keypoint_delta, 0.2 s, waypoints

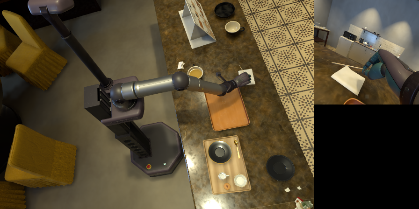R 282 1448 831, 48 76 44, 78 -60 19, 0, tips 15 38 124, 17 51 125, 6 45 65, -10 42 57, -22 41 52. Base. Camera 1532, -19 89 42, 98 21 0

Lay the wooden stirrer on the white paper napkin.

R516523494492504501500500499t501508498i501494497m500500500r500500500l501499501 B500500500
